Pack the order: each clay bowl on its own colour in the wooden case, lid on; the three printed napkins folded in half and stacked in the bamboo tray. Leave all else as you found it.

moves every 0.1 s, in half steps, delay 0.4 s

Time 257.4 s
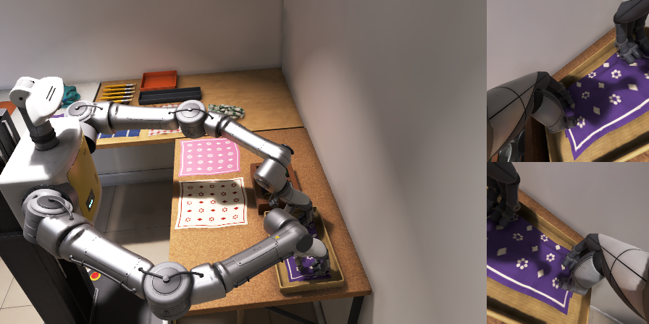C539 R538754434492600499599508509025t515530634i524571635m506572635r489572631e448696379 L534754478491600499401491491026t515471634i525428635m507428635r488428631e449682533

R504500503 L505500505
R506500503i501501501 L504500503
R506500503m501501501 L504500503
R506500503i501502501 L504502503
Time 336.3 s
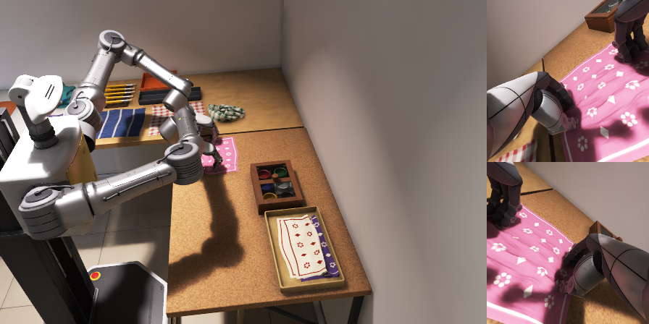C539 R454756560504600500599496510038t514524633i525579635m506579635r489579632e448684475 L450756603501600500400501490030t515473634i525427635m506427635r488426631e360658634

R496502497t500501500i500499500r500496500
R494502497t500507499i500497500r500495500
R492502497t501511498i499495499m500498499
R494502497t501510499r500497500
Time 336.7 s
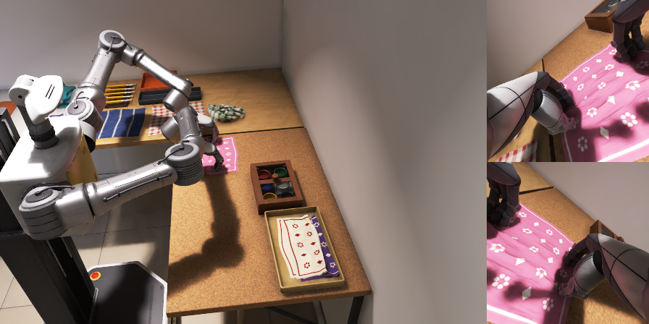C539 R455756560501600500600499510045t514520634i525580635m506580635r489581632e448685475 L450756603501600500400501490030t515473634i525427635m506427635r488426631e360658634

R494502497t500508499i500495499m500497500
R494502497t500506499i500496500r500498500
R494502497t500505499i500497500m500497500r500498500
R494502499t500505499i500497500r500498500 Lt500501499
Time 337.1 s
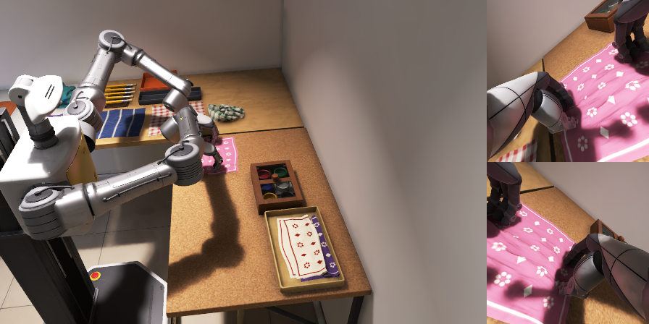C539 R454756560501600500599499510039t514524633i525578635m506579635r489576632e448685475 L450756603501600500400501490029t515472635i525427635m506427635r488426631e360658634

Rt499503500m500497500r500498500
R494502497t499503500i500496500m500498500r500498500
Rt499502500i500495500m500498500r500498500
Rt499503500i500494499m500498500r500498500
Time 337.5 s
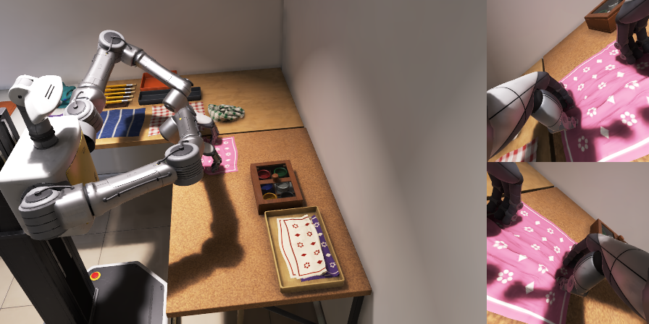C539 R453757560501600500600499510028t516531632i524575635m506577635r489574632e448685475 L450756603501600500400501490029t515472635i525427635m506427635r488426631e360658634

Rt499503500i500493499m500498500r500497500
R494504499t499502500m500498500 Lt500500501
Rt499501500m500498500r500498500
Rt499499500r500498500 Lt500499501
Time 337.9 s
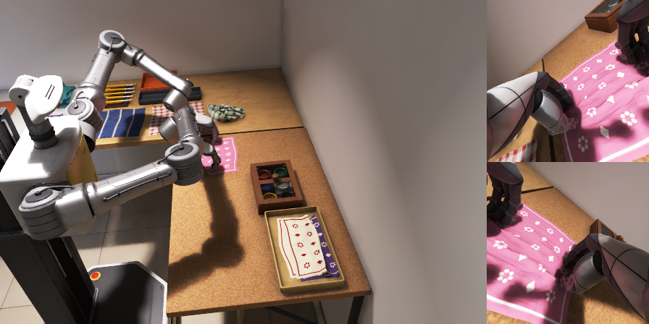C539 R453756560502600500600498510023t516535632i525575635m506573634r489571632e448684475 L450757603501600500400501490030t515473634i525427635m506427635r488426631e360658634

Rt499498500i499495499 Lt500499500m500501500
Rt499497501r499500500 Lt500497499i500501500r500504500
R494502499t499495502i500501500m500501501r499504500 L498502500t501492498i500503499m500502499r500506500
Rt499498501i500499500r500501500 Lt501489498i500505499m500502499
Rt500503499i500496499m500499500r500499500 L500502500t501489498m500502499r500503500
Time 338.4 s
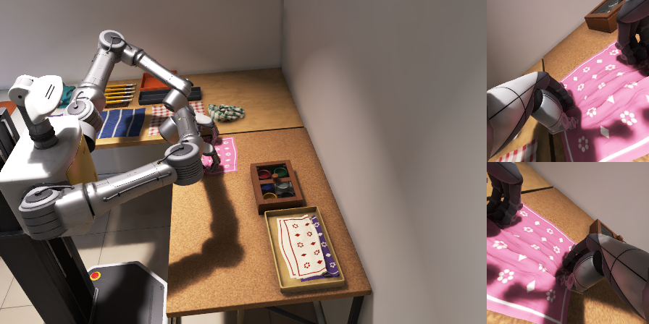C539 R453756560502600500600498509020t516536633i525574635m506570634r489567632e448684475 L450756603501600500400501490029t515472635i525427635m506427635r488426631e360658634

Rt500506498i500493499m500497499 Lt500494499
Rt500506499 Lt500496499i500502500m500502500r500502500
Rt500504499 L500502498t500495499
Rt499502500r500499500 Lt500495499m500502500
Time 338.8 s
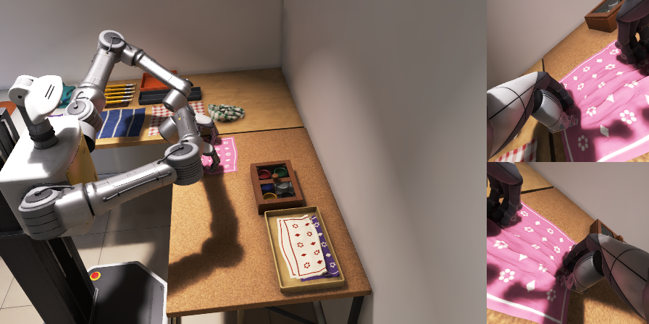C539 R453756560502600500600498510021t516535633i525574635m506571635r489569632e448684475 L449757603501600500400501490021t516467633i525431634m506429634r488431631e360658634

Rt499502500i499495499m500499500r500498500 Lt500495499i500502500r500501500
Rt499501500 Lt500494499m500502500r500502500
R496504497t499502500i499495499m500498500 Lt500494499
Rt499502499i500495499r500499500 Lt500494498i500502499
Rt499502499 L500502498t500493498m500501500r500501500
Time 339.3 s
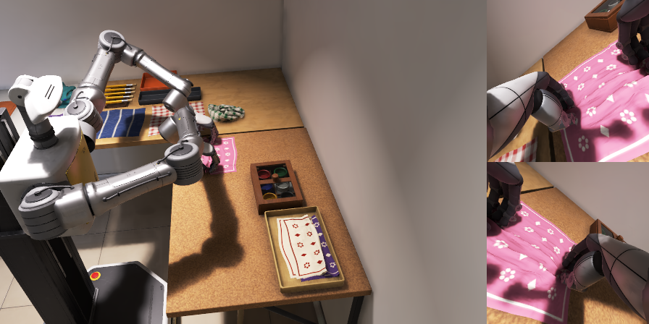C539 R453756560502600500600498510012t517541632i525571635m506568634r488567631e448685475 L449757603501600500400501490015t516464633i525433634m506431634r488433631e360658634

R496502497t499501500i500494499m500499500r500499500 L500500498t500494498m500501500r500501500
Rt499501500 Lt500496499
Rt499501500r500499500 L498500498t499499500
Rt499501500m500499500r500499500 Lt499499500
Rt499501500i499495499r500499500 L498502498t499499500
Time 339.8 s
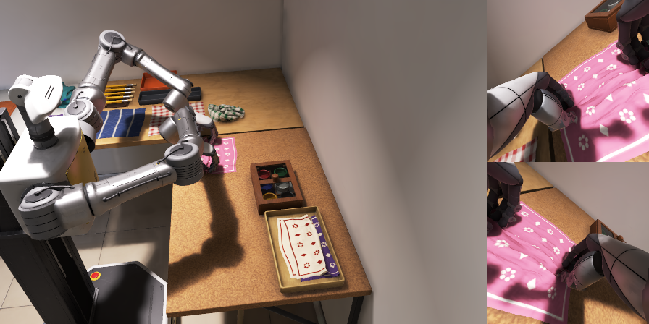C539 R453757560502600500600498510008t518544631i525570635m506566634r488565631e448685475 L450757603501600500400501490008t517460632i525436633m506434634r488436631e360658634

Rt499501500m500499500r500499500 Lt499499500i500500501m500500501r500501500
Rt499502500m500499500r500499500 Lt499499500
Rt499502499i500496499m500499500r500499500 Lt499499500i500501501
Rt499502499m500499500r500499500 Lt499499500m500501500r500501500
Rt499502499i500495499m500499500r500499500 Lt499498500i500501500
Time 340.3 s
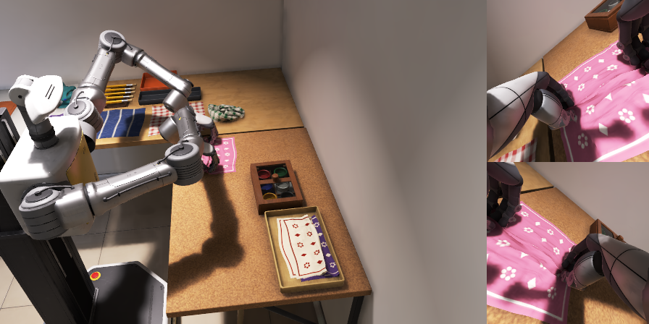C539 R453757560502600500600498510006t518544632i525567635m506565634r489563631e448684475 L450757603502600501401502490006t517457632i525436633m506434634r489436631e360658634

Rt499501500 Lt499498500i500501500m500501500r500502500
Rt499500500 Lt499498500i500501500m500502500
Rt499500500 Lt499499500i500502500
R494504499t499501500m500499500r500499500 Lt499499500r500501500
Rt499501500 Lt499498500i500502500m500502500r500502500
Rt499501500 Lt499498499i500503499
Rt499501500 Lt499498499m500502500
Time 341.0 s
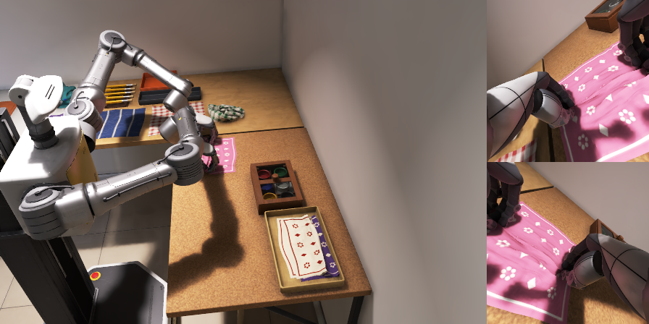C539 R453757560502600500600498510002t518546631i525565635m506563634r489562631e448684475 L450757603502600500401502490001t518455632i524438634m506436634r489439631e360658634

Rt499501500 Lt499498499r500501500
R494502499t499501500i499496500m500499500r500499500 Lt499498500
Rt499501500 Lt499498500
Rt499501500i499496499 Lt499498500
Rt499502500i500495499m500498500r500499500 Lt499498500i499503500
Rt499502500 Lt499498499r500501500
Rt499502499r500499500 Lt499498499i499504499m500502500
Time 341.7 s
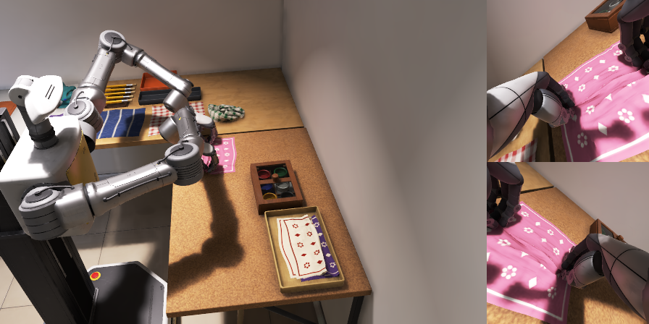C539 R453757560502600500600498510000t518547632i525565635m506562634r489560631e448684475 L450757603502600500401502490000t518453632i525439634m506439634r489441631e360658634

Rt499503499i499494498m500498499r500498500 Lt500497499r500502500
Rt499502499 Lt500497499
Rt499502499 Lt500497499i500504499
Rt499502500 Lt500497499
Rt499502500 Lt500497499
Rt499502499 Lt500497499m500501500
